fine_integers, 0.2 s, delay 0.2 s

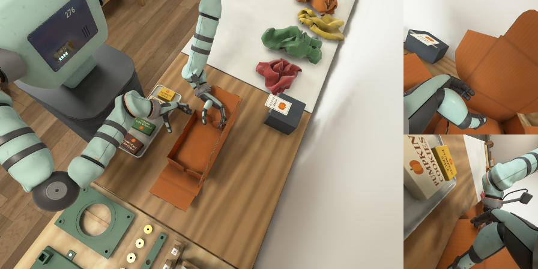R 404 29 63, 56 -6 -82, 21 97 7, 81, tips 13 -10 103, 18 88 105, 5 89 105. L 515 72 83, 32 -92 -21, -92 -36 16, 40, tips 13 -13 104, 18 -66 105, 3 -67 106. Base. Camera 608 -256 780, -14 36 -92, 87 48 6
40428,2910,6288,3005,25203,46,8060,1310,-1048,10327,1765,8785,10467,464,8883,10533,51479,7240,8288,16892,-9991,12144,4017,1292,-1342,10440,1755,-6562,10495,295,-6676,10580,0,0,0

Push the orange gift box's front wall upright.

40859,2972,6160,3077,25215,25,8018,1344,-1019,10368,1769,8908,10459,178,9035,10533,51309,7659,6443,14870,-11621,14008,4561,1288,-1353,10431,1751,-6567,10492,-611,-7689,10525,8,-14,-1
